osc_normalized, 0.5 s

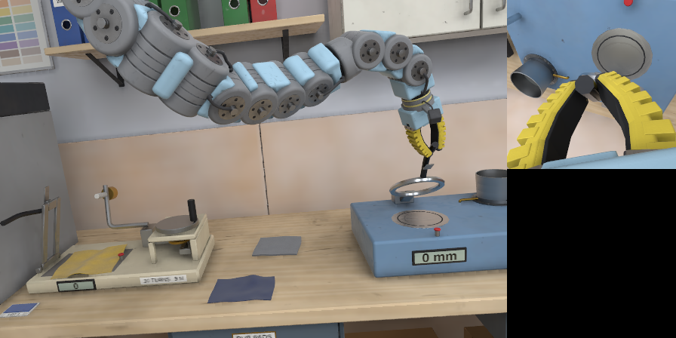R 695 399 312, 27 33 -91, -83 -39 -39, 13. Base. Camera 507 -645 517, -24 95 -21, 97 22 -11

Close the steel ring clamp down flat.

[0.059, -0.335, -0.620, 0.127, -0.072, -0.225, 0.80, 0.000, 0.000, 0.000]
